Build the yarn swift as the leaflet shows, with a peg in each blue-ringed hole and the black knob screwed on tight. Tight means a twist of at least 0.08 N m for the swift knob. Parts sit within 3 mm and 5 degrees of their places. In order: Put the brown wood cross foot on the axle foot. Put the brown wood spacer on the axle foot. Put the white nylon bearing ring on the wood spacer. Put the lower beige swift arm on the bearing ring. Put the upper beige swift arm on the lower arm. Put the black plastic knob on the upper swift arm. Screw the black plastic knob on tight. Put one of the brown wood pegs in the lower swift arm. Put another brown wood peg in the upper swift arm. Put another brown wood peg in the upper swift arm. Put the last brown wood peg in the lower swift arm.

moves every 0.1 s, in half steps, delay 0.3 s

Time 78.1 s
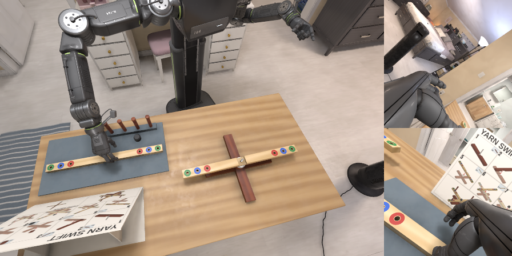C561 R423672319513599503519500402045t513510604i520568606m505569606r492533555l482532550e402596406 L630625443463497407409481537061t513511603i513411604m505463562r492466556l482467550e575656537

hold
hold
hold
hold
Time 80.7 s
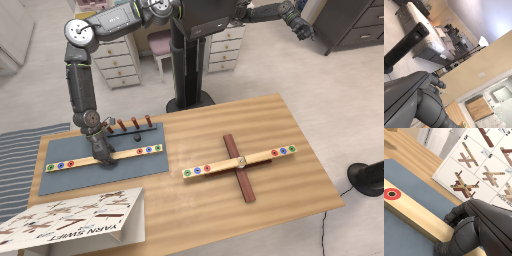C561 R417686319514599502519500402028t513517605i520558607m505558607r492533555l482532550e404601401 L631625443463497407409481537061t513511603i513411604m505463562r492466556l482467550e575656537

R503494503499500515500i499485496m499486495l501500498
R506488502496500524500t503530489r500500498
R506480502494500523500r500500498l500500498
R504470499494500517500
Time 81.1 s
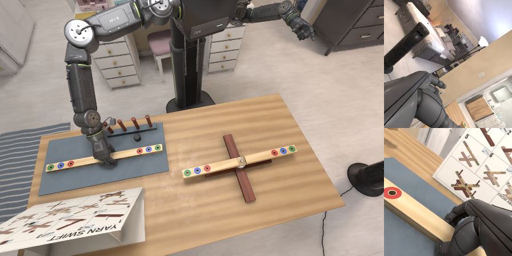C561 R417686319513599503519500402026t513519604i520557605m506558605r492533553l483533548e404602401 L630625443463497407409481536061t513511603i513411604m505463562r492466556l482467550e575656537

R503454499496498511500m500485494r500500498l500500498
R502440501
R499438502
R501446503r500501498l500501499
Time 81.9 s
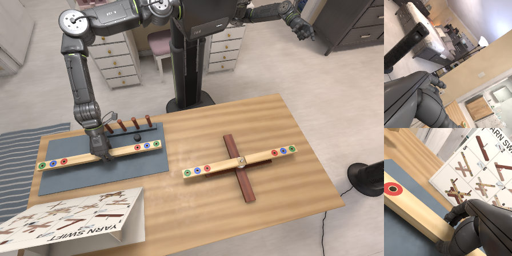C561 R417675319500600500520500402026t513519604i521557606m506558606r492534549l482533544e402596406 L630625443463497407409481537061t513511603i513411604m505463562r492466556l482467550e575656537

hold
R505476504500498500500e494500511
R512452507500494500500
R536422513500484500500
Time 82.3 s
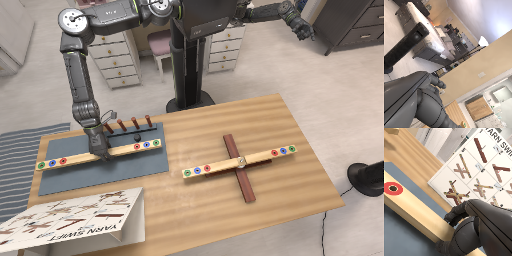C561 R417674319500600500520500402026t513519604i521557606m506558606r492534548l482534544e401596406 L630625443463497407409481536061t513511603i513411604m505463562r492466556l482467550e575656537

R563402521500476500500
R594392528500466500500
R617392534500460500500t504529489i497484495r500501499l500501499
R636400535498454499500
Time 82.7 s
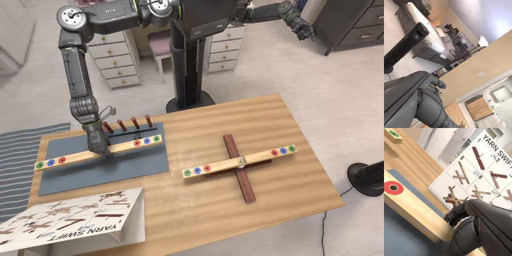C561 R420667320500600500524500403026t513519604i521557606m506558606r492534548l482534544e400595409 L630625442463497407409481536061t513511603i513411604m505463562r492466556l482467550e575657537

R650412533498450499500
R658428528500448500500
R666440522500446500500r499501500
R671454515500444500500
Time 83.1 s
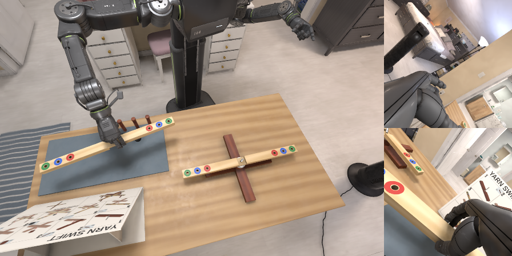C561 R438651324500600500544500410026t514519604i520558606m505558606r492535547l482535543e399592412 L630625443463497407409481536061t513511603i513411604m505463562r492466556l482467550e575657537

R675464511499442497500e547540411
R676474507499442497500e564540400
R677480505499442497500e578536396
R678486503498444499500
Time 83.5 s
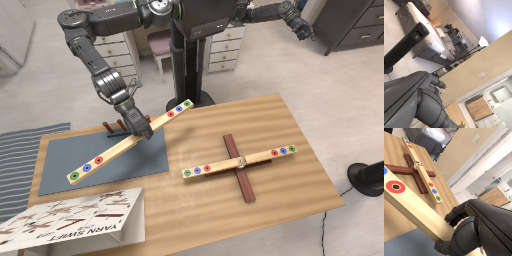C561 R460643327500600500565500424026t514519604i520558606m505558606r491535547l482535543e402595405 L630625443463497407409481536061t513511603i513411604m505463562r492466556l482467550e575657537

R678490501498444499500
R678498497498444499500
R675508493499442497500
R673522486499444497500
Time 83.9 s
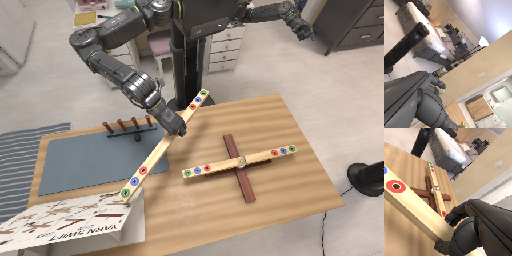C561 R492640327501600500587499451026t514519604i520558606m505558606r491536547l482535543e413602389 L630625442463497407409481536061t513511603i513411604m505463562r492466556l482467550e575656537

R669534481499446497500e660528428
R663552474498448499500e672526441
R654566469498450499500
R636580466498454499500
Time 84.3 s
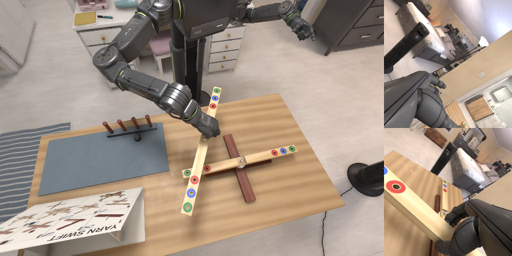C561 R516641326501600500597499477026t514519604i520558606m505558606r491536547l482535543e434608374 L631625442463497407409481536061t513511603i513411604m505463562r492466556l482467550e575656537

R613586469498460499500
R580582478496470499500
R549570488496480499500
R523546496496488499500
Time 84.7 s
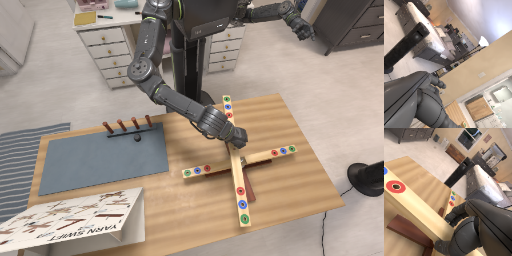C561 R543652320501600502600499508026t514519604i520558606m505558606r491536547l482535543e462612366 L631625443464497407409481536061t513511603i513411604m505463562r492466556l482467550e575656537

Rt501529489i498484495m499485493
hold
hold
hold
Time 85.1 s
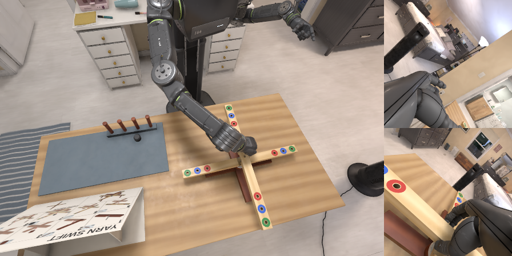C561 R552662318501600501598498519026t514519604i520558606m505558606r491536547l482535543e481615367 L631625443463497407409481536061t513511603i513411604m505463562r492466556l482467550e575656537

hold
hold
hold
R496498501
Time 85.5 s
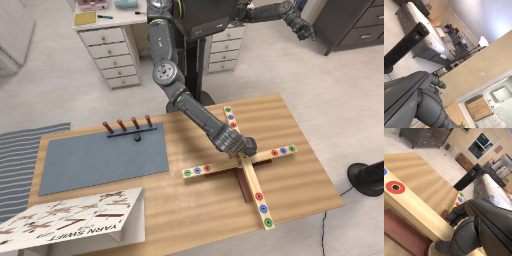C561 R552663318502600500598498520026t513519604i520558605m505558606r491536547l482535543e482616367 L631625443463497407409481536061t513511603i513411604m505463562r492466556l482467550e575656537

R494498500
hold
hold
hold
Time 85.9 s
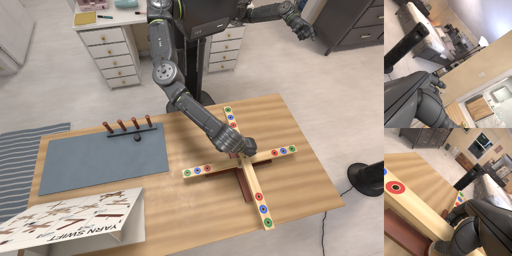C561 R552663317502600500598498520026t513519604i520558605m505558606r491536547l482535543e482616367 L631625443463497407409481536061t513511603i513411604m505463562r492466556l482467550e575656537

hold
R497498503
R497502503500498500500
R497508503500494500500
R499510504501492498500
R499512504
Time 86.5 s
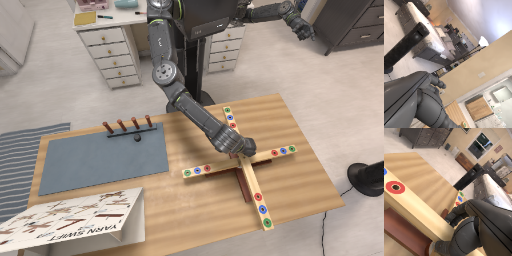C561 R551663317502600500598498520026t513519604i520558605m505558606r491536547l482535543e482616367 L631625443463497407409481536061t513511603i513411604m505463562r492466556l482467550e575656537

R499512504500496500500
R499512504
R499514504
R497514503
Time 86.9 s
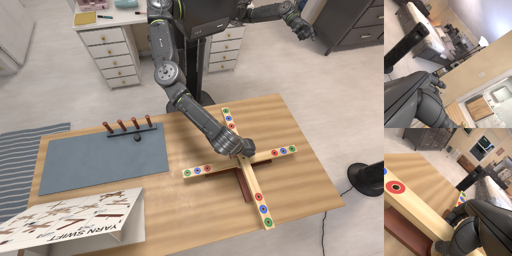C561 R551666317502600501597498523026t513519604i520558605m505558606r491536547l482535543e483616367 L631625443463497407409481536061t513511603i513411604m505463562r492466556l482467550e575656537

R497514503
R497512501
R499510502
R499506502
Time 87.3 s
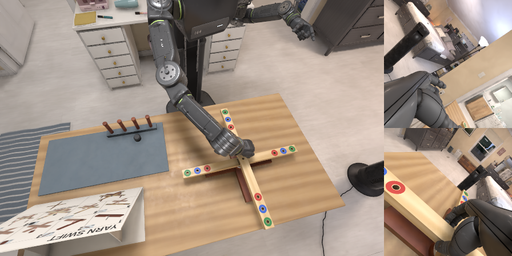C561 R551668318502600501597498524026t513519604i520558605m505558606r491536547l482535543e484617368 L631625443463497407409481536061t513511603i513411604m505463562r492466556l482467550e575656537

hold
hold
hold
hold
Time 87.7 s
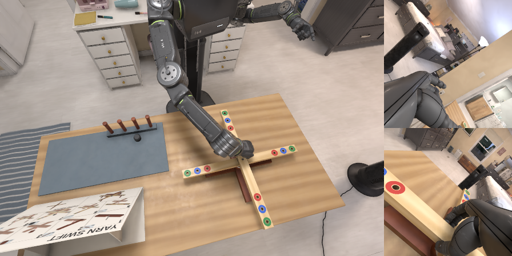C561 R551670318502600501597498524026t513519604i520558605m505558606r491536547l482535543e485618368 L631625443463497407409481536061t513511603i513411604m505463562r492466556l482467550e575656537

R497506501501500498500
R497516501503498499500t501523493i499488497m500489495
R499522502t500508498i500496499m500496498
R499522502t500499500i500501500m500501500
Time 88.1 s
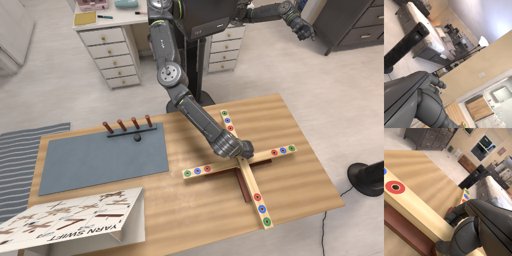C561 R551670318502600501597498524026t513519604i520558605m505558606r491536547l482535543e485618368 L631625443463497407409481537061t513511603i513411604m505463562r492466556l482467550e575656537

R499516502t500499500
Rt500499500i500502500m500502500
Rt500499500i500502500m500502500
Rt500495500i500505500m500505500r500500501l500500501
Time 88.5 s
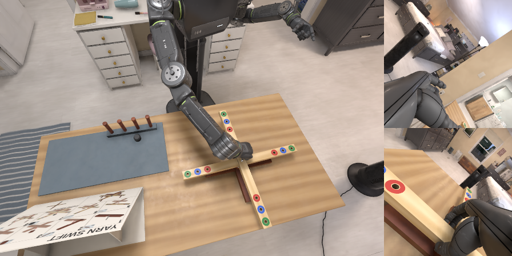C561 R551674318502600503597497524029t513517604i520559606m505559606r491536547l482535543e489619369 L631625443463497407409481536061t513511603i513411604m505463562r492466556l482467550e575656537

Rt500493500i500507500m500507500r500499504l501498502
Rt500495500r500499503l500499504
Rt500499500r500499505l500499503
Rr500499504
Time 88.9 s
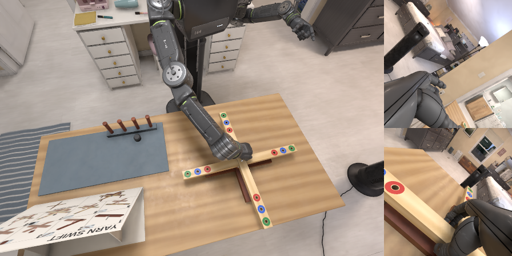C561 R551675318502600502597497525036t513514605i520563606m505563606r491535548l482535543e490619369 L631625443463497407409481536061t513511603i513411604m505463562r492466556l482467550e575656537

Rr500499504l500500501
Rr500500502l501500501
R497490503l501500501
R497468503r500500501l500500501
